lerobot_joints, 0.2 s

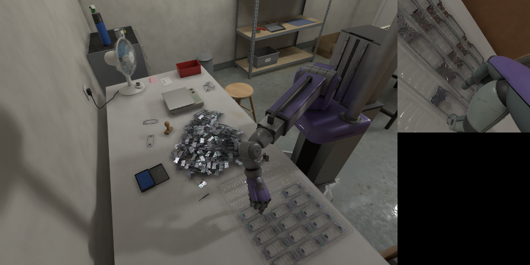R joints -31 84 50 35 -64 -85, 507 386 44, 20 4 -98, -19 98 0, 26, tips 15 16 122, 15 78 123, 7 35 81, -8 30 74, -17 31 65. Torso joints 554. Base. Camera 759 730 819, -12 -73 -68, -97 23 -9
{"j1.pos": -30.9, "j2.pos": 83.6, "j3.pos": 49.9, "j4.pos": 34.7, "j5.pos": -63.6, "j6.pos": -84.6, "grip.pos": 28, "thumb_x.pos": 14.8, "thumb_y.pos": 15.6, "thumb_z.pos": 122.4, "index_x.pos": 15.5, "index_y.pos": 78.2, "index_z.pos": 123.3, "middle_x.pos": 6.7, "middle_y.pos": 34.6, "middle_z.pos": 81.4, "ring_x.pos": -8.2, "ring_y.pos": 30.5, "ring_z.pos": 73.9, "little_x.pos": -17.3, "little_y.pos": 31.0, "little_z.pos": 65.3, "t1.pos": 554.0, "forward.pos": 0.0, "left.pos": 0.0, "turn_left.pos": 0.0}

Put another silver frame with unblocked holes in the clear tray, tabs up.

{"j1.pos": -29.1, "j2.pos": 86.4, "j3.pos": 60.0, "j4.pos": 31.8, "j5.pos": -65.4, "j6.pos": -79.6, "grip.pos": 26, "thumb_x.pos": 14.8, "thumb_y.pos": 17.6, "thumb_z.pos": 122.4, "index_x.pos": 14.6, "index_y.pos": 77.3, "index_z.pos": 123.4, "middle_x.pos": 6.7, "middle_y.pos": 35.6, "middle_z.pos": 85.3, "ring_x.pos": -8.2, "ring_y.pos": 31.5, "ring_z.pos": 76.9, "little_x.pos": -17.3, "little_y.pos": 31.0, "little_z.pos": 69.3, "t1.pos": 553.9, "forward.pos": -0.2, "left.pos": -0.1, "turn_left.pos": 0.0}
